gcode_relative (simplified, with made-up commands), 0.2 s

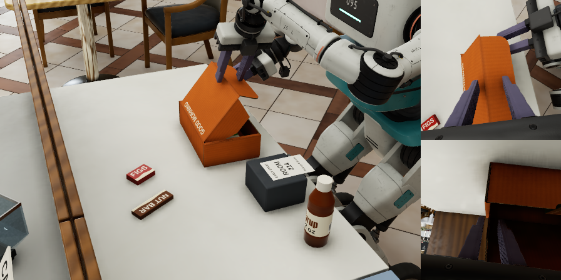R 483 -95 100, 88 -4 -47, 6 100 3, 26. L 485 11 189, 7 -43 -90, -100 1 -8, 45. Base. Camera 928 1114 770, -28 -79 -55, -94 33 0

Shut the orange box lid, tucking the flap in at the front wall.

T1 G91 G1 X-20.4 Y-2.2 Z3.9 A0.1 B7.8 C-0.5 S26.1
T2 G91 G1 X0.0 Y0.0 Z0.0 A0.0 B0.0 C0.0 S45.1
